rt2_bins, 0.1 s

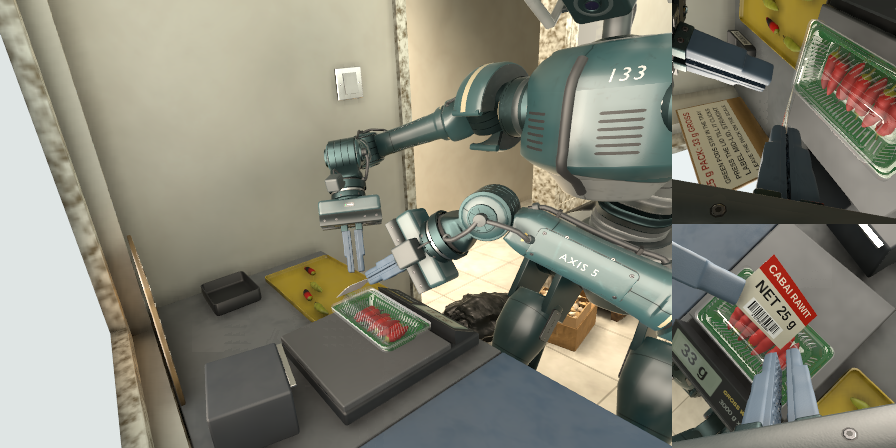R 451 -189 142, 27 42 -87, 84 -54 0, 7. L 463 -113 155, 35 -75 -57, 1 61 -79, 0. Base. Camera 780 341 438, -47 -82 -32, -84 52 -12

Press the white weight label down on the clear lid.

0 128 128 128 128 128 128 236 122 127 128 129 127 128 254 128 128 128
